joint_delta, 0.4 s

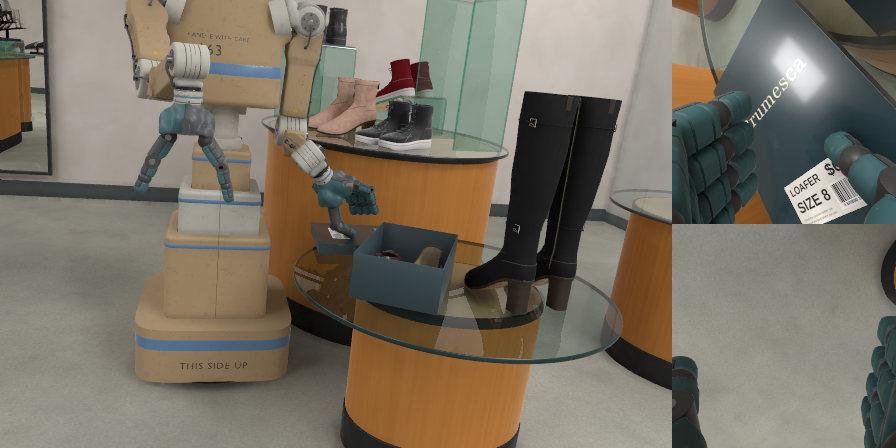R joints 54 -2 59 5 -107 -73, 642 -84 251, 0 0 -100, 0 100 0, 156, tips 0 -96 181, 43 93 184, 14 93 184, -14 93 184, -43 93 184. L joints -7 -4 101 -47 -103 122, 274 408 91, -24 66 -71, 56 -51 -66, 65, tips 0 52 181, 43 -38 183, 14 -38 183, -14 -38 183, -43 -38 183. Torso joints 412. Camera 1951 -28 548, -94 21 -27, 19 98 9

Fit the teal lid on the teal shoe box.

R500500501500500500500 L500500499500499499491t500490498i500500500m500500500r500500500l500500500
